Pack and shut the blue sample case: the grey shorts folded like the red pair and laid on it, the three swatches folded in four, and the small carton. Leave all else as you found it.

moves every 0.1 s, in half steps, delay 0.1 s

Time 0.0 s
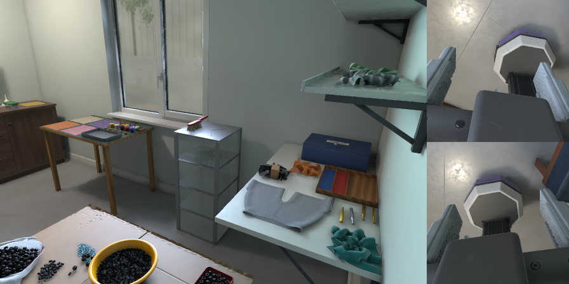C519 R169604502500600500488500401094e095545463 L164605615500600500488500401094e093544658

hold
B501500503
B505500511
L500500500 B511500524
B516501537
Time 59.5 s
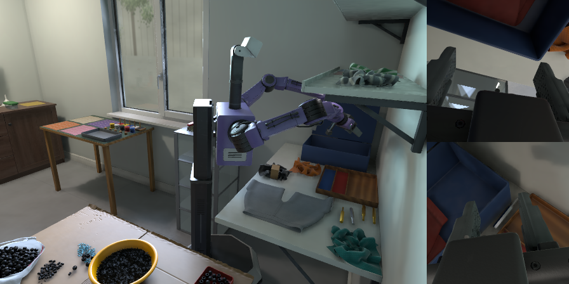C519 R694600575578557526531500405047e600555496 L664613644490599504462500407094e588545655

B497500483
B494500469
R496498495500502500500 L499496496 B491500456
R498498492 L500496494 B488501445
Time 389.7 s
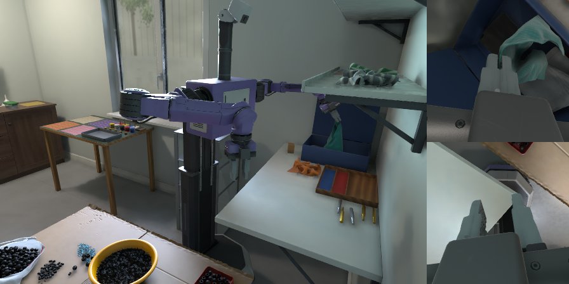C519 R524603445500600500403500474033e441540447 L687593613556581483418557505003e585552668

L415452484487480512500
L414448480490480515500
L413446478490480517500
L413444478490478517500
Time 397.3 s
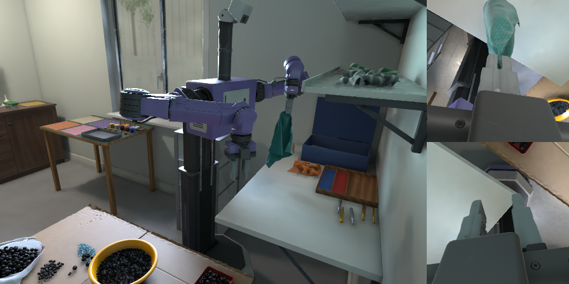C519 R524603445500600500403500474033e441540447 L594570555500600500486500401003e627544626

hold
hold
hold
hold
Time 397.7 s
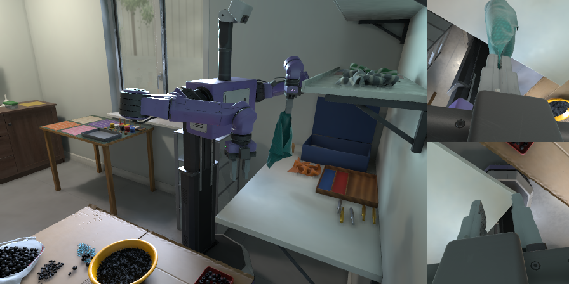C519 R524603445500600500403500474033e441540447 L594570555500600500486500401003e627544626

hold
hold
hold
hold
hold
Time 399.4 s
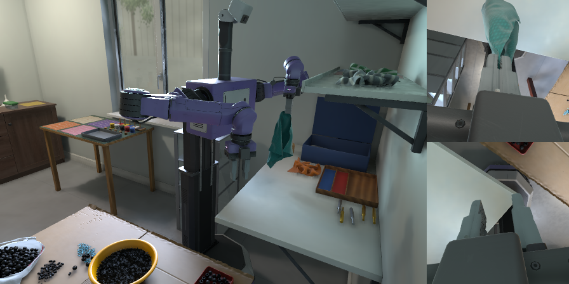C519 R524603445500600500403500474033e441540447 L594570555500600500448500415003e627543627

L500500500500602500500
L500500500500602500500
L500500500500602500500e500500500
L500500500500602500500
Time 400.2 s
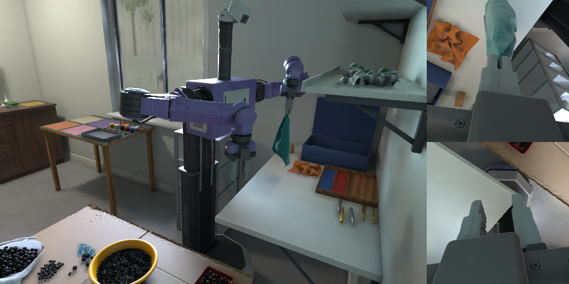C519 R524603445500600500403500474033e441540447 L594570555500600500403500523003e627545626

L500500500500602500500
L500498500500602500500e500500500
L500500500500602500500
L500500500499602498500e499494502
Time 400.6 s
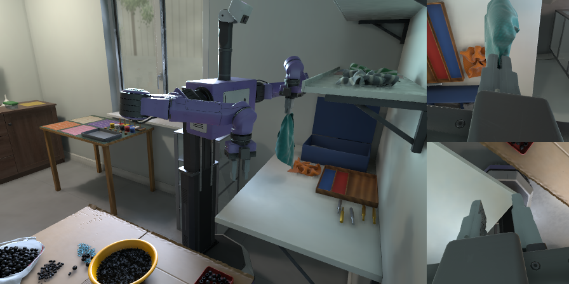C519 R524603445500600500403500474033e441540447 L594570555500600500435500576003e628546625

L498500501500604500500e499496502
L500498500500604500500
L500500500500598500500e499498502
L500500500500568500500
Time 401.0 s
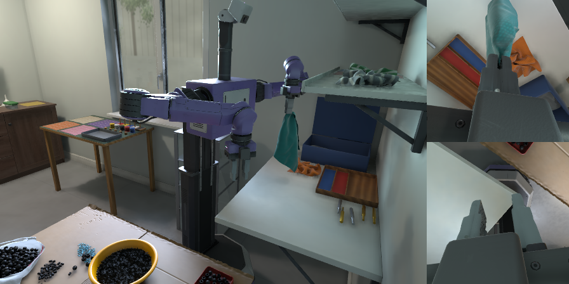C519 R524603445500600500403500474033e441540447 L594570555500600500492500600003e627545626

hold
hold
hold
hold
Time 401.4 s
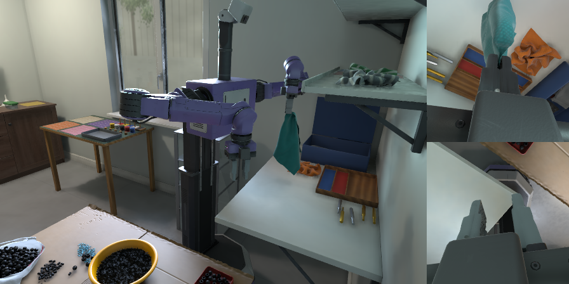C519 R524603445500600500403500474033e441540447 L594570555500600500514500599003e627545626

hold
L501500502
hold
L501500502500502500500
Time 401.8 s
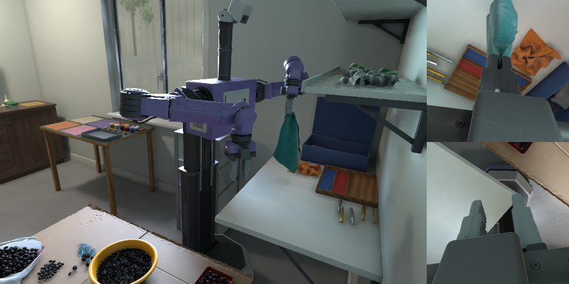C519 R524603445500600500403500474033e441540447 L594570555500600500514500599003e627545626

hold
hold
hold
hold
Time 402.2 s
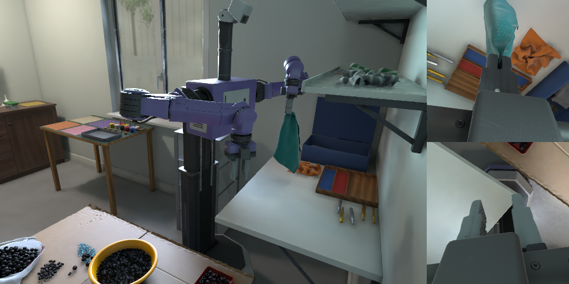C519 R524603445500600500403500474033e441540447 L594570555500600500514500599003e627545626

hold
hold
hold
hold
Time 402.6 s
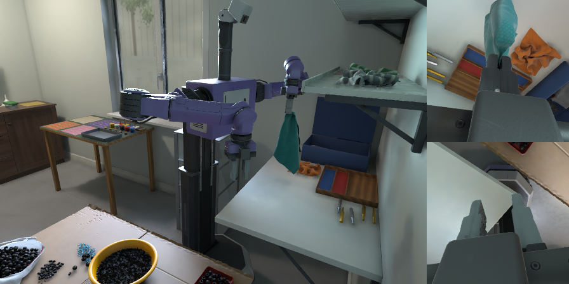C519 R524603445500600500403500474033e441540447 L594570555500600500514500599003e627545626

hold
hold
hold
hold
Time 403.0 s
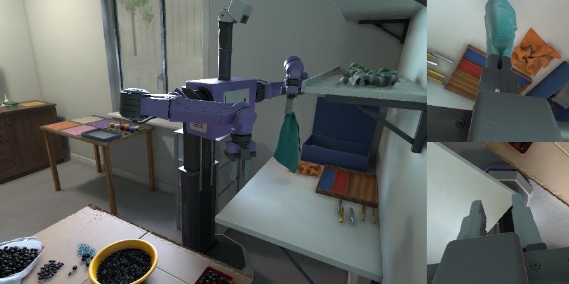C519 R524603445500600500403500474033e441540447 L594570555500600500514500599003e627545626

hold
hold
hold
hold
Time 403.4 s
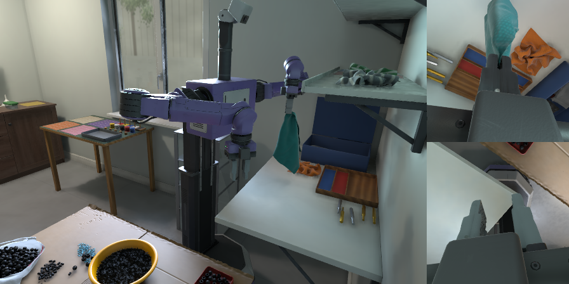C519 R524603445500600500403500474033e441540447 L594570555500600500514500599003e627545626

hold
hold
hold
hold
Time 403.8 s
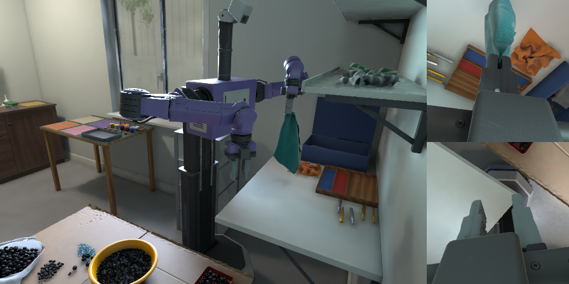C519 R524603445500600500403500474033e441540447 L594570555500600500514500599003e627545626

hold
hold
hold
hold
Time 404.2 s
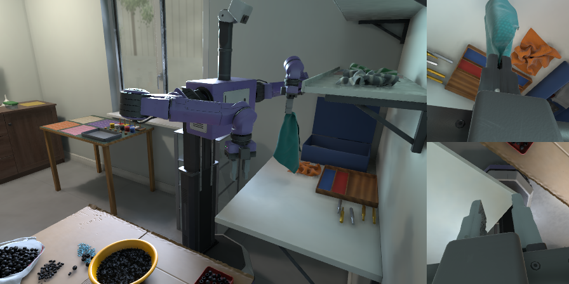C519 R524603445500600500403500474033e441540447 L594570555500600500514500599003e627545626

hold
hold
hold
hold
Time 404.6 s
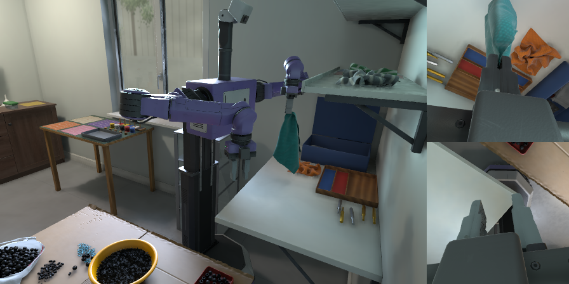C519 R524603445500600500403500474033e441540447 L594570555500600500514500599003e627545626

hold
hold
L496518476502498499500
L492536448504498499500
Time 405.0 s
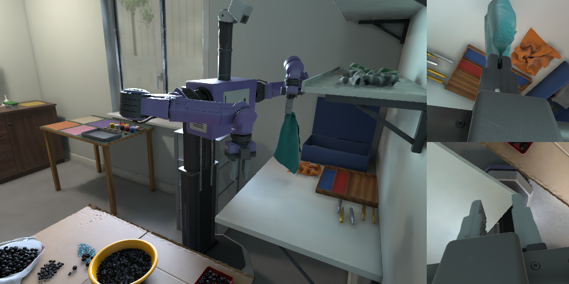C519 R524603445500600500403500474033e441540447 L594570555500600500514500599003e627545626

L489550428504498499500
L490552420504498499500
L489558422504498499500e517536410
L489566424504500499500
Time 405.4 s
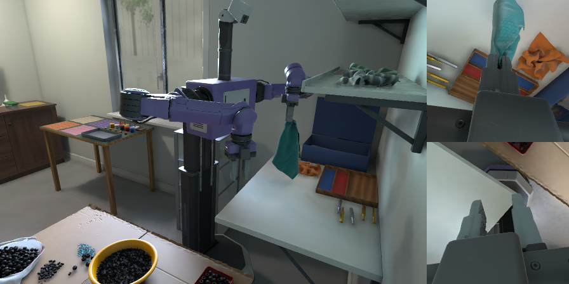C519 R524603445500600500403500474033e441540447 L593578543500600503513497599003e631547614

L488572427504500499500
L490572426504500499500
L489572424504500499500
L489572424504500499500e487554425
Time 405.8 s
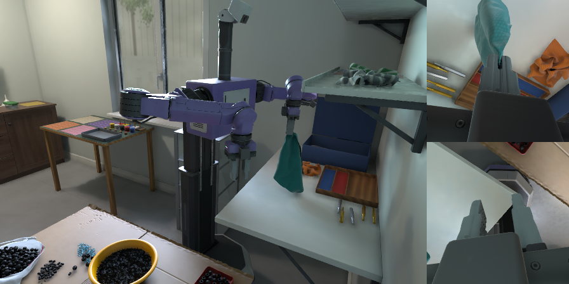C519 R524603446500600499403500474033e441540447 L591591530501600507512493599003e632554598

L489574424504500499500e482558426
L490574426504500499500e476560428
L491574424
L491574422502500499500
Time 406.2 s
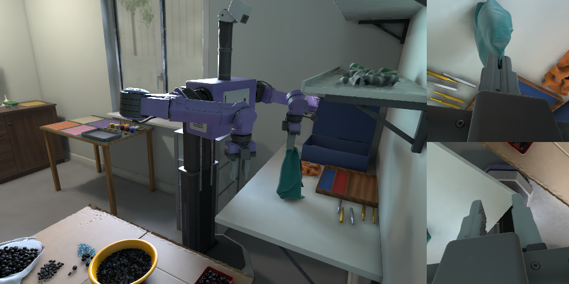C519 R524603445500600500403500474033e441540447 L589604517501599510512490599003e630564584

L491576422502500499500
L491576422e456558439
L491576422500500500500e451560441
L491576422500500500500e445558443
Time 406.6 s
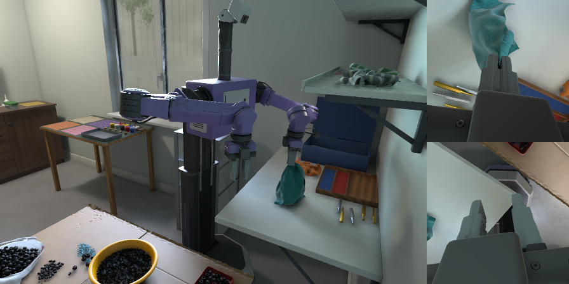C519 R524603445500600500403500474033e441540447 L588617503501599512512488598003e623573573

L491576422502500499500e440552442
L491576422e436546443
L490572426498500499500e439542452
L491570430494500500500e441538458
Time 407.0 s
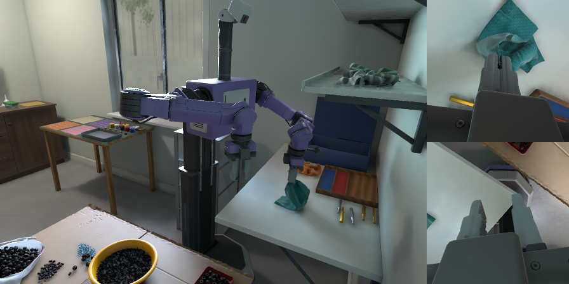C519 R524603445500600500403500474033e441540447 L586630489501599514512486598003e613582562

L493566431492500500500e442532462
L494566433e439524461
L494566433492500500500
L494566433492500500500
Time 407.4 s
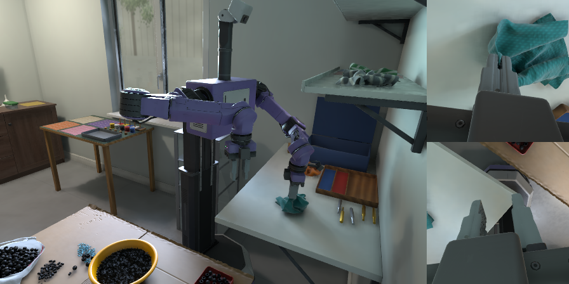C519 R524603445500600500403500474033e441540447 L585641478501599512512488599003e603588554

L495562437492500500500
L497558443490500501500
L498556447489500499500
L497552451489500499500
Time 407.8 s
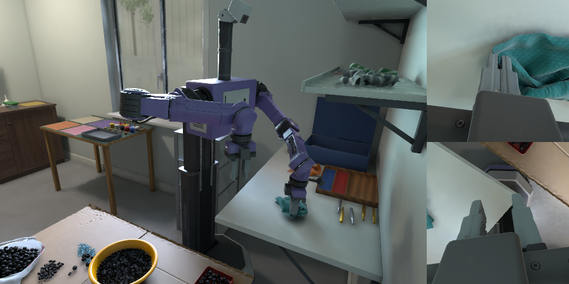C519 R524603445500600500403500474033e441540447 L584652467500600508512492599003e592587546

L499536465
hold
hold
L502500499498500501500
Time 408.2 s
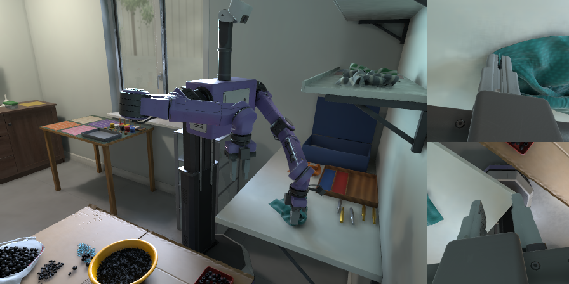C519 R524603445500600500403500474033e441540447 L583659461501600504512496599003e585585540

hold
hold
hold
L498498499498502501510
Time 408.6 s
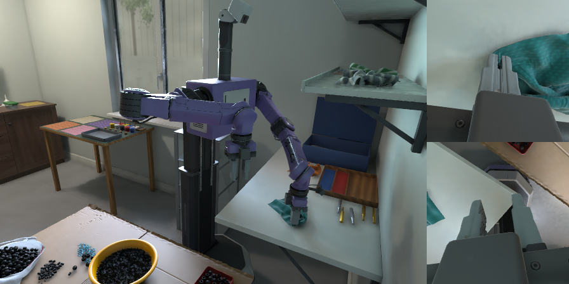C519 R524603445500600500403500474033e441540447 L584659461501600503512497599003e585585541

R501502502 L499498496498502501514
R501502504 L498498494496500501500
R502502506502502501500 L500500492496500501509
R501502504 L498500492496500501500
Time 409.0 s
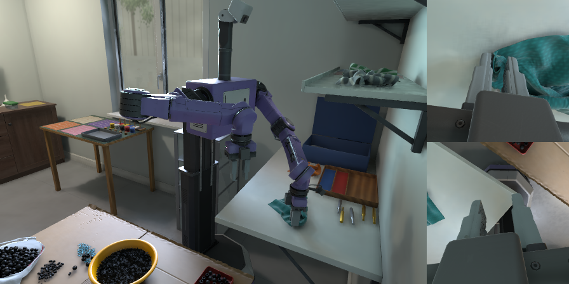C519 R524604446500600500403500474033e441540447 L583659460500600502512498599027e585585541

R501502504 L500496494496500501507
R501502504500500500500 L501478496e508504506
R505504509 L501458498498500501507
R519516532500504500500 L502444499
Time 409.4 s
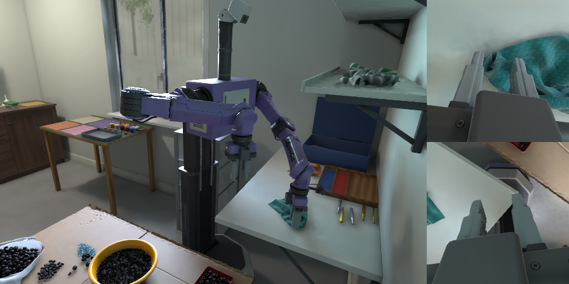C519 R525604446500600501403500475033e441540446 L583657459500600500512501599041e586585541

R535528559500508500500 L505440505500500500507
R548538578500510500500e575446477 L518438522500504500500
R553542585500512500500e589448477 L535440542500508500508e562510543
R555542586500512500500e600454481 L545440558500512500500e571514555
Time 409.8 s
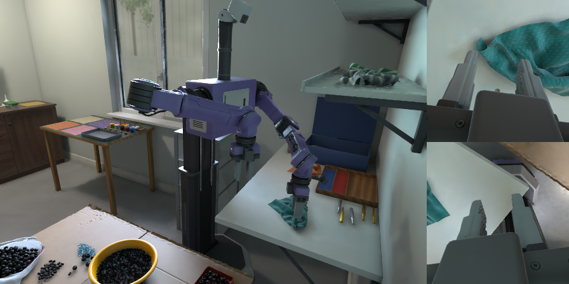C519 R529608454499600500402500478033e449533444 L584647459500600499513501599047e591584543

R555542586499512498500e608460485 L549440563502512499507e568510558
R553540585499510498500e614468491 L549438563502512499500e565500555
R553542585501510498500e617476497 L549438563502512499508e561494554
R553542585502510499500e621484504 L549440563502512501500e557488555
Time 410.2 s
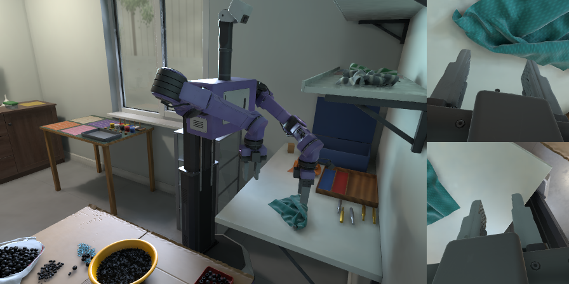C519 R540617471499600500401499486033e468525441 L593635471500600499521501598071e603586553

R553542585501512498500e623492510 L549440563502512501507e554484553
R549542580499512498500e616500516 L549440563502512501500e552480554
R546546577501510498500e609508520 L549440563502514499508e550476553
R543548571501510498500e604516525 L546440562500514500500e548474553
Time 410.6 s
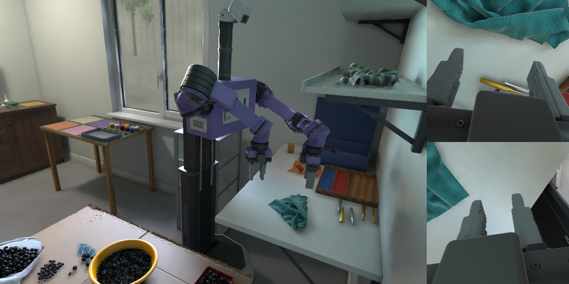C519 R549624486499600500400499493033e490523443 L602625482500600499528501596086e613584563

R542548569502510499500e601522528 L545442558500512500500e543472550
R542548569500510500500e596526534 L530460541502508501500e527480536
R543548571500510500500e594530538 L517480522e513488515
R543548571499510498500e588534542 L504496505
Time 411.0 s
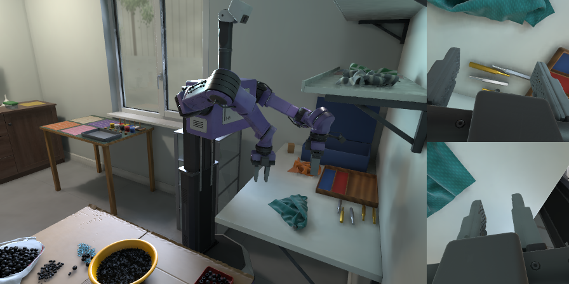C519 R556633498499600500400499499033e509526448 L608615492500600499534501594085e621579573

R541546565501510498500
R527532544 L499500498500500500500
R515516523
hold
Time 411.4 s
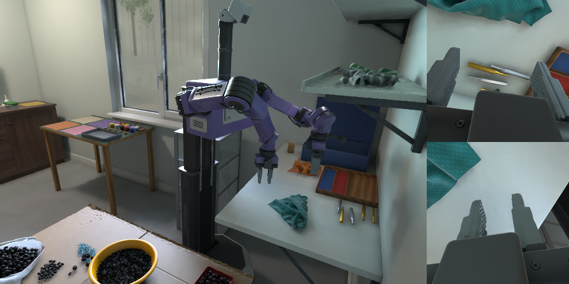C519 R562640509499600501400499504033e523532456 L609615492500600500534500594085e621579573

hold
hold
hold
hold
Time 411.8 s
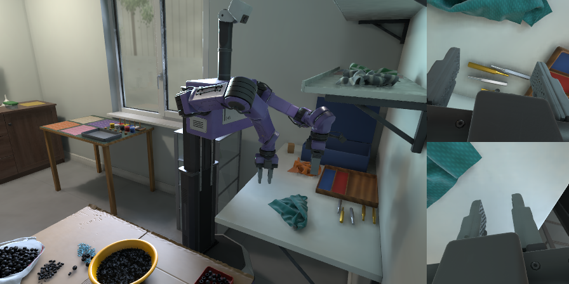C519 R562640509500600501400500504033e523532456 L609615492500600500534500594085e621579573

R500498500 L500502500
Re498502499 L500506500e500506500
Re494504500 L498516501e500516500
R500498500e489508499 L498526501e500526500
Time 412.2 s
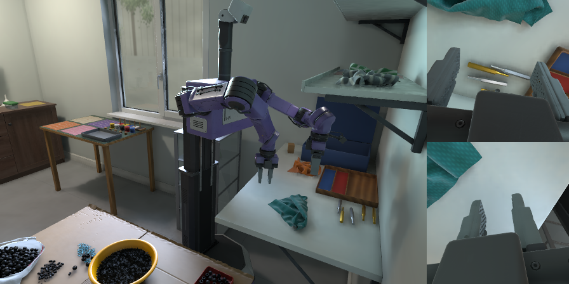C519 R562640509500600501400500504033e523532456 L609616492500600500534500594085e621579573

Re487512497 L500534500e500534500
Re485514498 L500538500e500540500
Re483516498 L500544500e500544500
Re481518499 L500546500e500546500
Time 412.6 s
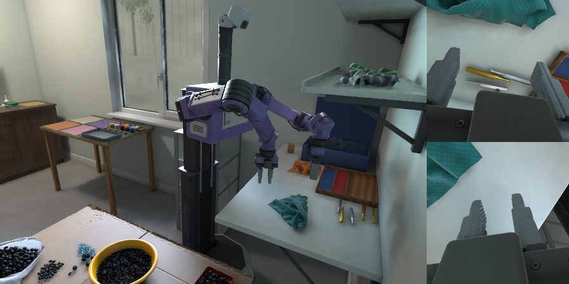C519 R562640509500600501400500504033e521534455 L609621492500600500534500594085e621585573

Re481520499 L500548500e500546500
R500500500e481522499 L500544500e500546500
Re481522499 L500542500e502544499
R500502500e485520500 L500534500e502536499
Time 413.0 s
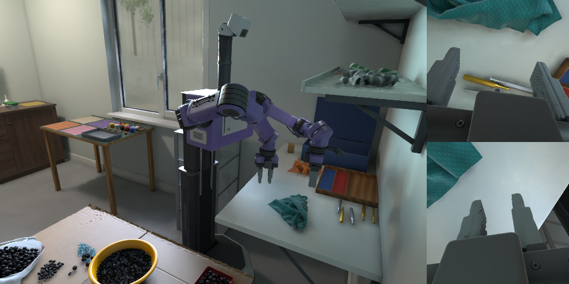C519 R562640509500600501400500504033e518537455 L609631492500600500534500594085e621593573

Re487514499 L500526500e500528500
L500516500e500518500
hold
hold
